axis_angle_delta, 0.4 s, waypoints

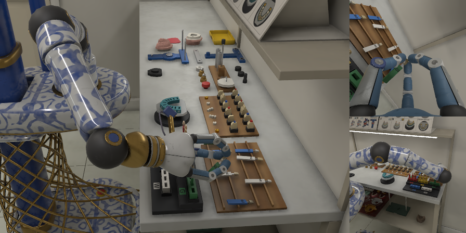R 440 -514 122, 90 27 -33, 39 -83 40, 8, tips 0 -13 146, 8 5 145, -12 7 146. Base. Camera 285 -1126 596, 8 85 -52, 100 -8 0

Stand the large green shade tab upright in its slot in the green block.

position: -3.6 -1.8 1.9; rotation: 0.25 -0.95 -0.20 26.6; gripper: 0.5; thumb: 0.0 0.2 -0.1; index: 0.0 0.0 0.0; middle: 0.2 -0.3 -0.1
